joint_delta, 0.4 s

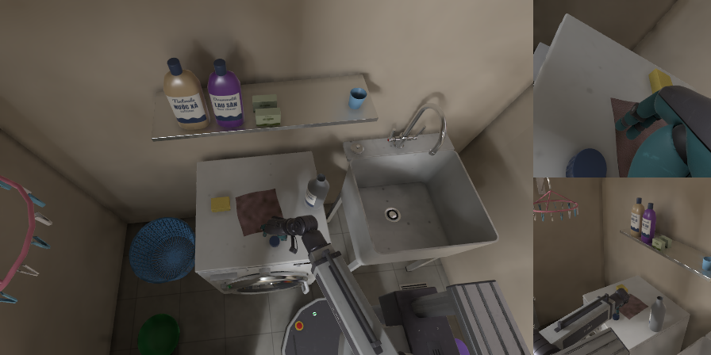R joints 73 85 16 30 -62 -57, 302 -506 74, 0 0 -100, 91 -42 0, 60, tips 15 10 122, 24 86 123, 6 85 122, -8 31 78, -19 32 70. Torso joints 665. Camera 350 -155 1243, -3 -48 -88, -99 10 -2

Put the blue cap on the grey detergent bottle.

R498456498512539476501t500500500m500500500r500500500l501500500
